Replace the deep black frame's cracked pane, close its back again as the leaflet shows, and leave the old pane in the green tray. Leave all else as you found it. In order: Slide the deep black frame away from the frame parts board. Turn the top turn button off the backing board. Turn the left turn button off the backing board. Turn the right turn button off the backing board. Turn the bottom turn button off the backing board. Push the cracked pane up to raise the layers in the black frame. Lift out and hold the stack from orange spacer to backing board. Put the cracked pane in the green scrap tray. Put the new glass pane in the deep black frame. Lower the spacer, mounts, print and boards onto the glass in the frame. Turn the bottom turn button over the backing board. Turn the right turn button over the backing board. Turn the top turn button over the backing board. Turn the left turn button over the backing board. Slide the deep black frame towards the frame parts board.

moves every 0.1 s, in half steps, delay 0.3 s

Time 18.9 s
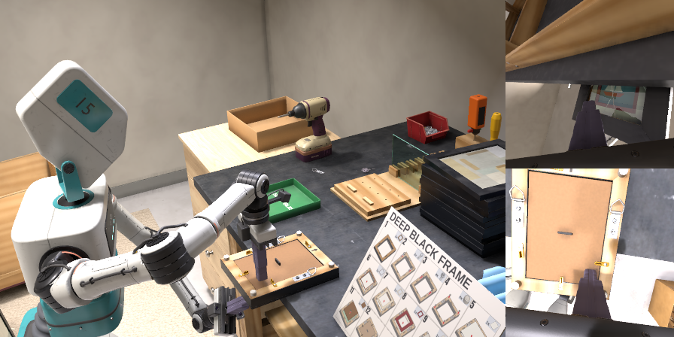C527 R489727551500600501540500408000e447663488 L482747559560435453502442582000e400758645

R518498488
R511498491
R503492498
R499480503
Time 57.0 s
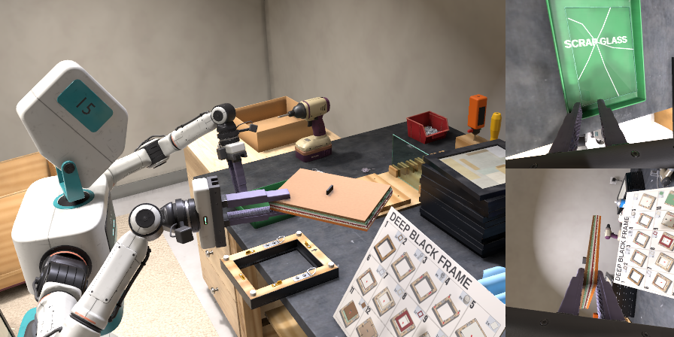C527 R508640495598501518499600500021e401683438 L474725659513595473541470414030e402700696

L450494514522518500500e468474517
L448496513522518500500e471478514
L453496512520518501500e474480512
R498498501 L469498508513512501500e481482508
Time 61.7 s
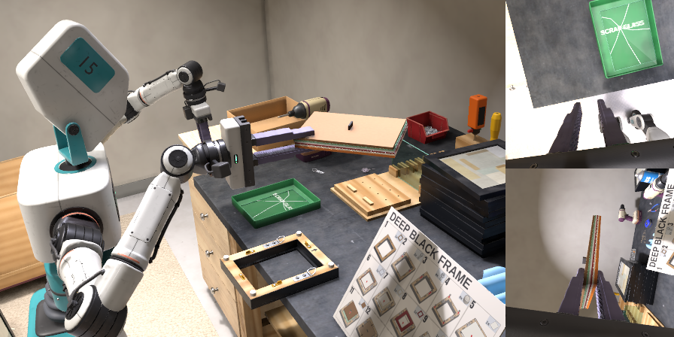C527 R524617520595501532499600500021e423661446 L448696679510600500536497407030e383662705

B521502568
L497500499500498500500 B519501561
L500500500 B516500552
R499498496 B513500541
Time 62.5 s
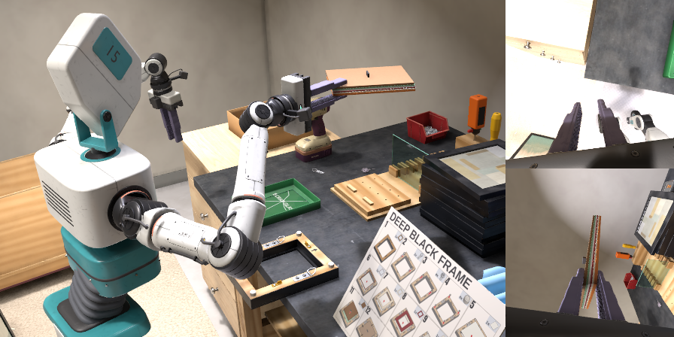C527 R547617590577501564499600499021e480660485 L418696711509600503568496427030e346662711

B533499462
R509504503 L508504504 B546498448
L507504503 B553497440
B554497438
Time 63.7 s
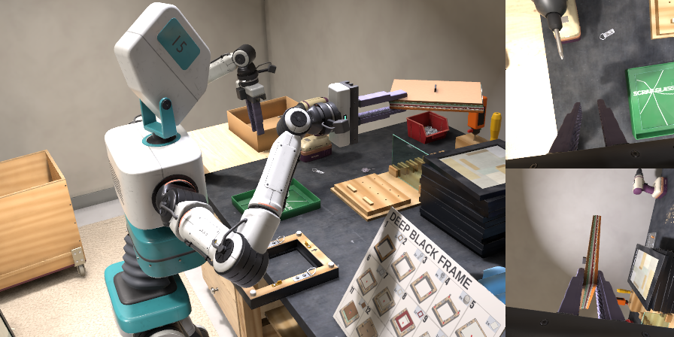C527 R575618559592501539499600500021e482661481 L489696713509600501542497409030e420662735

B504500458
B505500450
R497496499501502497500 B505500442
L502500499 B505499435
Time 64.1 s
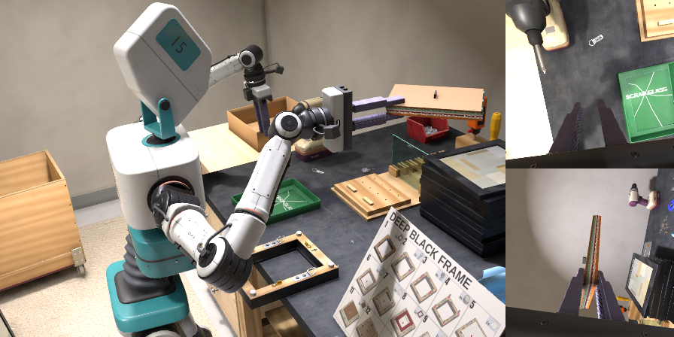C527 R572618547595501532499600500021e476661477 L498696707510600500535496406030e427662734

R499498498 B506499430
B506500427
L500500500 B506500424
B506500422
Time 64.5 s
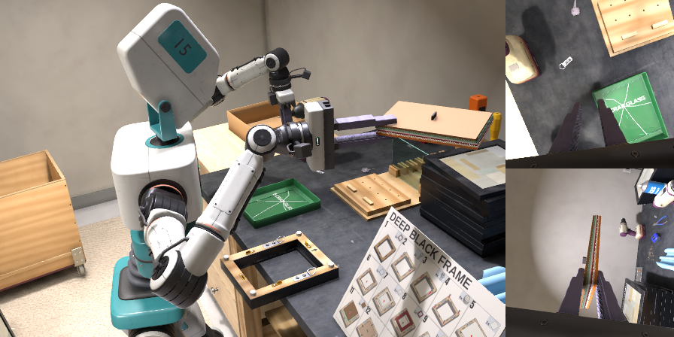C527 R561617519599501513499600500021e455661468 L518696690509600498517496402030e453662730

B506499421
B506499423
B506500425
B506500429
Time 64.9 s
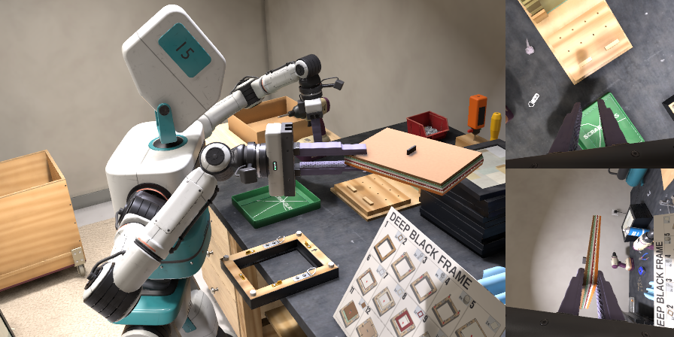C527 R541617487599501489499600500021e426661462 L539696663508600496494496400030e485662718

B506500434
B505500440
B504500447
B503499456
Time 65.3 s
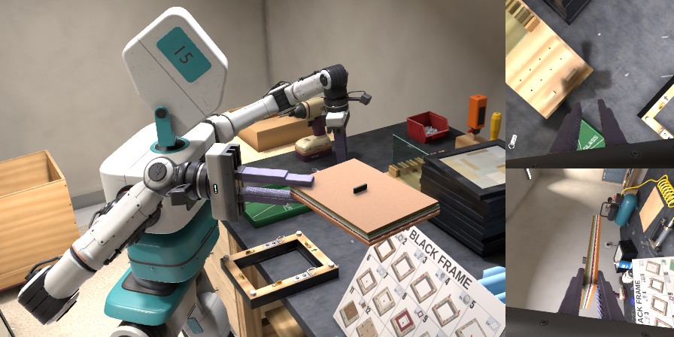C527 R514617461594501467499600501021e396661463 L553696633507600494471497404030e513662698

R501498502 L499500503 B503500465
B502500474
R502498503 B501500483
R502496503 L501500504
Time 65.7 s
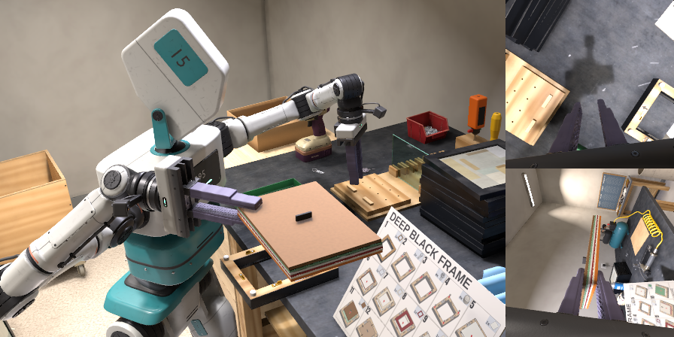C527 R493617447588501453499600501021e376661468 L558695612506600493457497410030e529662681

R501496502499498498500
hold
hold
hold
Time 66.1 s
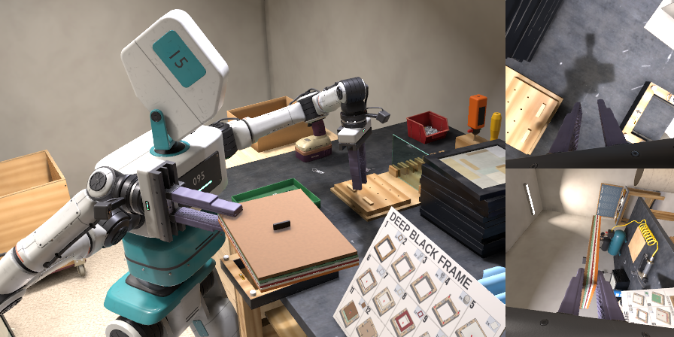C527 R488617444586501449499600501021e369661471 L559695606506600493453497412030e534662675

hold
hold
R500500500500500500500
hold
hold
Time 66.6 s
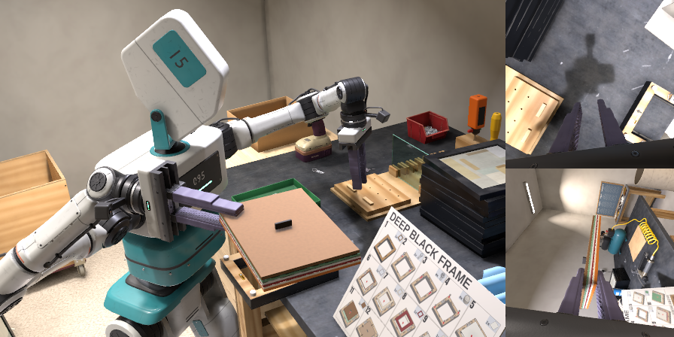C527 R488617445587501450499600501021e370661471 L559696606506600493453496412030e534662675

hold
L510504544509510492500e486488526
L521508585518520483500e468480557
L523510600521522481500e464490562
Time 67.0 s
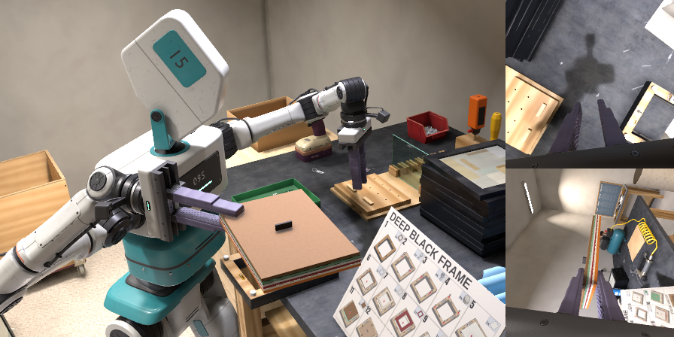C527 R488618444587502450499600501021e370661471 L559696606506600493453496412030e534662675

L523510600523522480500e466504557
L525510599523522480500
L523508600524522482500
L522508598524522482500
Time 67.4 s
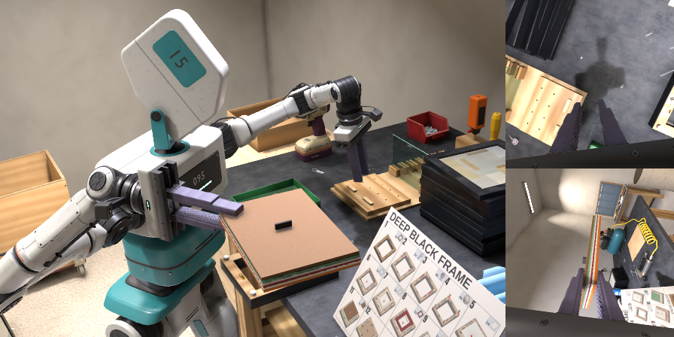C527 R488617445587502450499600501021e370661471 L563697624518598504442513419030e529660685

L524508597523524480500
L525508596523524480500
L524506597524522482500
L523506595524522482500
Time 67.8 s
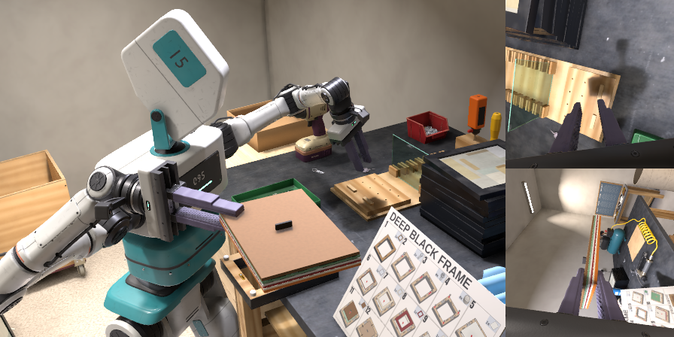C527 R488618445587502450499600501021e370661471 L568699645534593516433535435030e519664697

L524506594523522480500
L525506596521522481500
L521506589519520482500
L512502554514514488500
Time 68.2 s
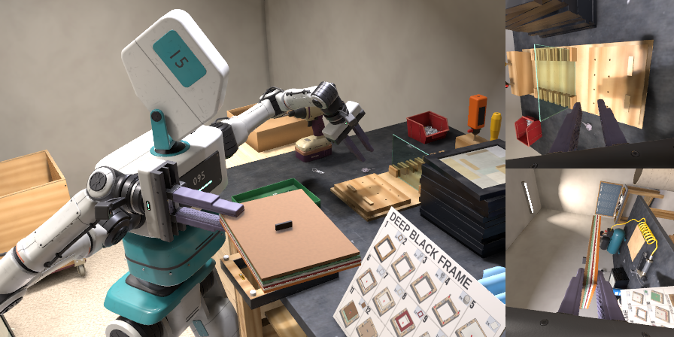C527 R488618444587502450499600501021e370661471 L573701667550583524430555455030e505670710

hold
hold
hold
hold
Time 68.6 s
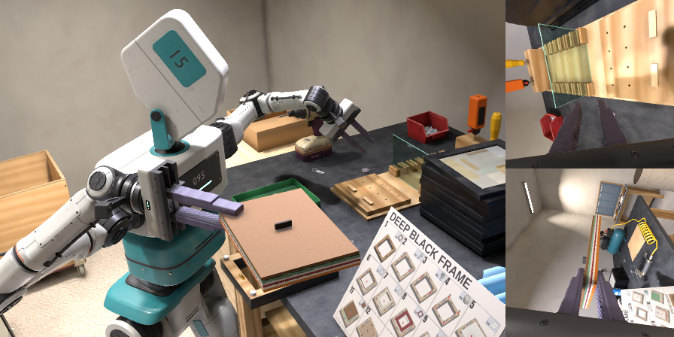C527 R488617445587502450499600501021e370661471 L577702682561574526431567471030e488673718

hold
hold
hold
hold
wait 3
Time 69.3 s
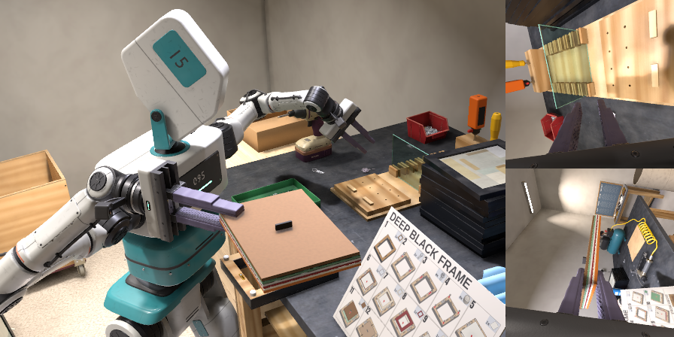C527 R488618445587502450499600501021e370661471 L577702681561574526431567471030e488673718

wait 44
L501504504498500501500
L507516517493500514500
L514530532488500529500
L518536538486502536500
L518536538484502534500
L516534538486500533500
L516532538486500533500
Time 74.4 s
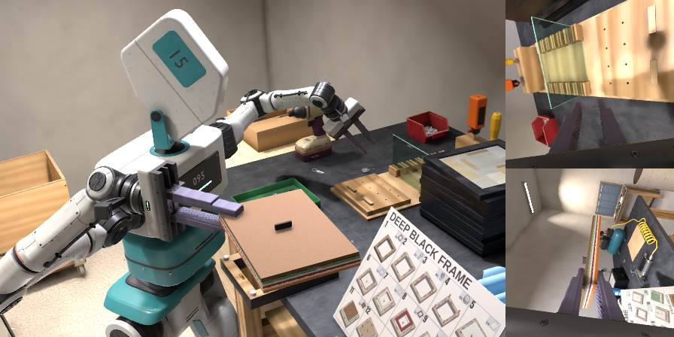C527 R488617445587502450499600501021e370661471 L579705685553582523424557468030e490673717

L519532536486500533500
L525530534488500532500
L536528529491500526500
L547526524493500519500
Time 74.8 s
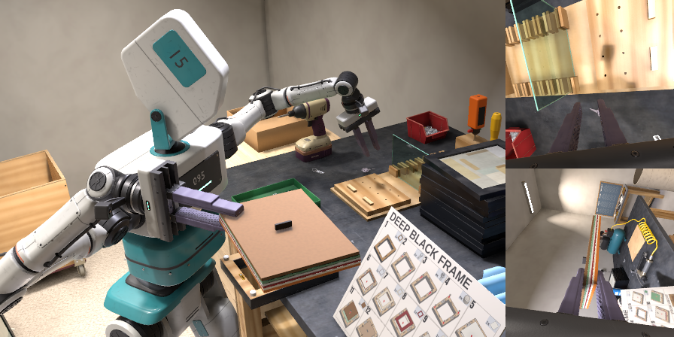C527 R488618445587502450499600501021e370661471 L582713693529595512412531464030e497671714

L548522518496500515500
L546520515497500514500
L540516507498500511493
L528508488
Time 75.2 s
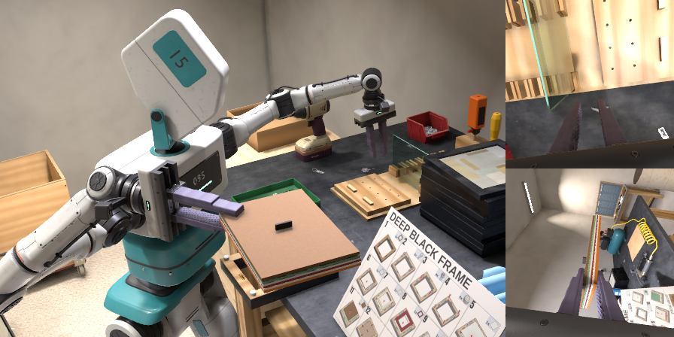C527 R488618445587502450499600501021e370661471 L590719699508600502408508463030e512669705

L518500473502498499486
L514498471e505492489
L512500475
L507500486
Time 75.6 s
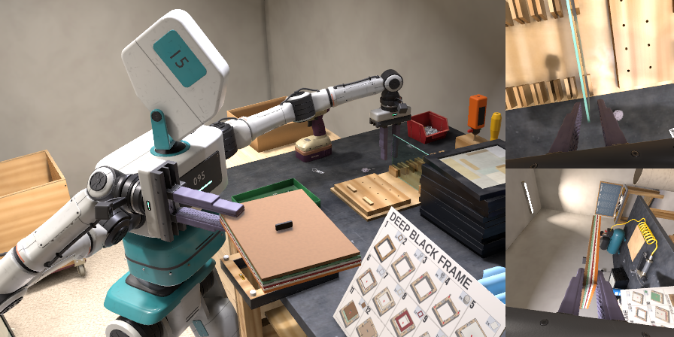C527 R488618444587502450498600501021e370661471 L598723699499600499407498463025e525667691

hold
hold
L500498500500500500484
hold
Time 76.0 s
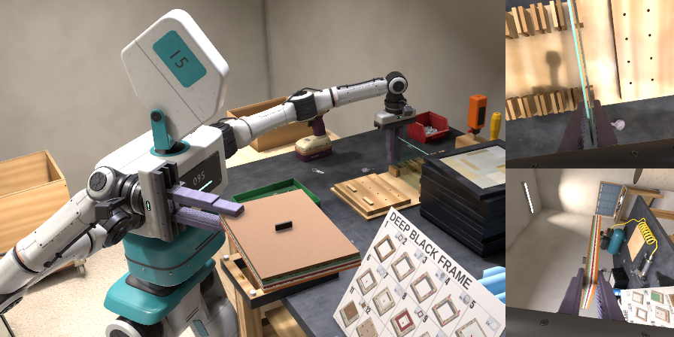C527 R488618444587502450499600501021e370661471 L601723694500600500407499462016e527666689

L500500500
hold
hold
hold
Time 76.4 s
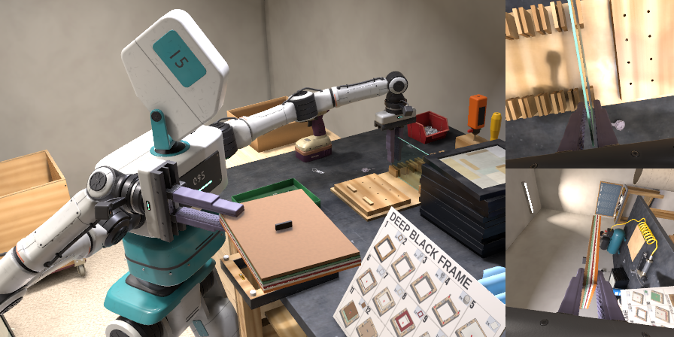C527 R488618445587502450499600501021e370661471 L601722694500600500407500462016e527666689

hold
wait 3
L505486504501502497500
L506472506502502496500
L507458503
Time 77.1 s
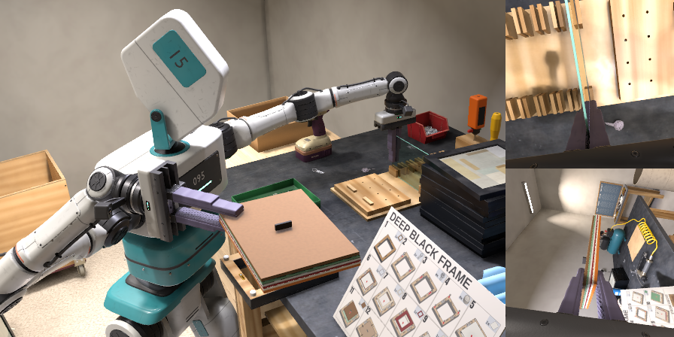C527 R488618444587502450499600501021e370661471 L600722694499600500408499462002e527666688

L506450501501500494500
L495458496504500488500
L483472492507502481500
L470480491504500481500
